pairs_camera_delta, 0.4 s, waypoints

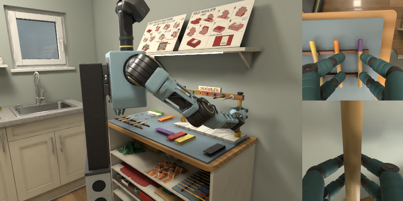R 515 65 1169, 47 -18 86, -88 -8 47, 5, tips 19 -11 131, 19 11 131, -19 10 131, -19 -11 131. L -256 101 1620, 4 98 20, -63 -13 77, 23, tips 19 20 131, 19 -20 131, -19 -20 131, -19 19 131. Base. Camera 1368, -2 -98 -20

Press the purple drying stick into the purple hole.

R: position x=+0 y=+0 z=+0 rotation rx=+0.1 ry=+0.0 rz=+0.0 thumb thumb_x=+0 thumb_y=+0 thumb_z=+1 index index_x=+0 index_y=+0 index_z=+0 middle middle_x=+0 middle_y=+0 middle_z=+0 ring ring_x=+0 ring_y=+0 ring_z=+0 | L: position x=-17 y=+6 z=+7 rotation rx=-0.1 ry=-3.0 rz=+0.7 grip=+1 index index_x=+0 index_y=+0 index_z=+0 middle middle_x=+0 middle_y=+0 middle_z=+0 ring ring_x=+0 ring_y=+0 ring_z=+0 | base forward=+0 left=+0 turn_left=+0.0
